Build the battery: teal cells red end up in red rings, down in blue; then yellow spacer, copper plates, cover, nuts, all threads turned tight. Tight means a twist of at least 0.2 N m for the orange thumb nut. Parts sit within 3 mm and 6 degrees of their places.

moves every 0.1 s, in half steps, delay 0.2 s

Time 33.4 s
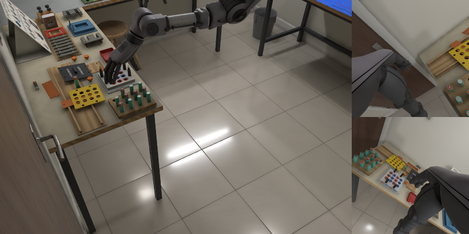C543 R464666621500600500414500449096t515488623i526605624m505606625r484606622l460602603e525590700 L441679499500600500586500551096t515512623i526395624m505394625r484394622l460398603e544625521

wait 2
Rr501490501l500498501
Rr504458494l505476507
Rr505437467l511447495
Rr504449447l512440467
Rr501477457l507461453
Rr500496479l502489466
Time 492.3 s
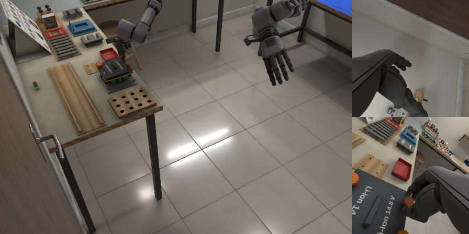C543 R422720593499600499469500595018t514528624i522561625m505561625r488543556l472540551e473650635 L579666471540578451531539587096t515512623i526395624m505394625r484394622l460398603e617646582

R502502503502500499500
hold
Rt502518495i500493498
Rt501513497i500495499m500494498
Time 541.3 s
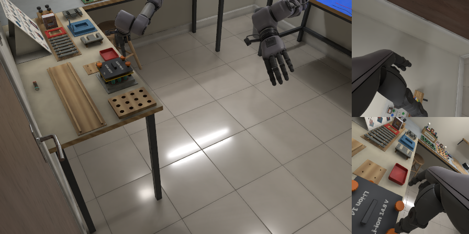C543 R423708592500600501461500592058t515497624i525597626m505543574r489540566l473537559e473649638 L579666472540578451531539587096t515512623i526395624m505394625r484394622l460398603e617646582

R468456501502450499500t500511500i499489500
R453476500502452499500t500511500i499489500
R456488501500464500500t500511500i499489500
R471496501500478500500t500509500i500495500
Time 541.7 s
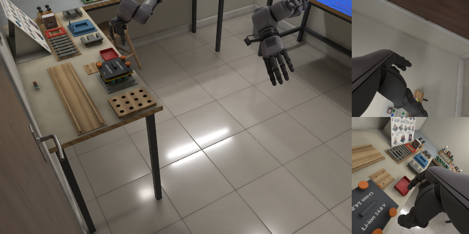C543 R419696592501600502431499572038t515510624i524584626m505543574r489540566l473537559e473647647 L579666472540578451531539587096t515512623i526395624m505394625r484394622l460398603e617646582

R487500500i500495500
R497502500500498500500t500501500i500496500
R500500500i500496499
Rt501509498i499488497m500500498r500500498l500500499
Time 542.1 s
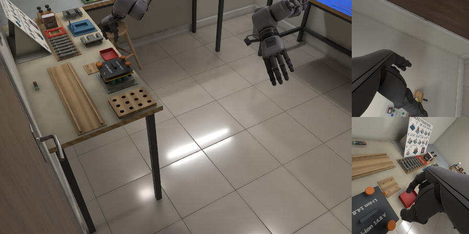C543 R412694593501600503418499558022t515522624i523573626m505543574r489540566l473537559e466644652 L579666472540578451531539587096t515512623i526395624m505394625r484394622l460398603e617646582

R500500500t500501500i500497500m500501500r500500499l500500501
R500510500t500507499i499494499m500500499r500500499l500500499e501508502 L500510500e500508500
R500526500t499496501i500506502m500500501r500500501l500500501e501524502 L500524500e500524500
R500540500e501538502 L500540500e498538501
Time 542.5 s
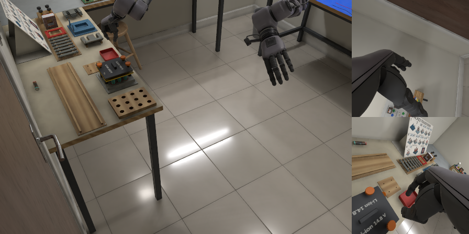C543 R412695593501600502418499558014t516526624i522565625m505544574r489540565l473537559e466645652 L579666472540578451531539587096t515512623i526395624m505394625r484394622l460398603e617647582

R500548500e503542500 L500550500e497542502
R500550500t500498500i500502500e503542500 L500550500e498542504
R500546500e501542502 L500544500e498542501
R500540500e501542502 L500540500e500542500
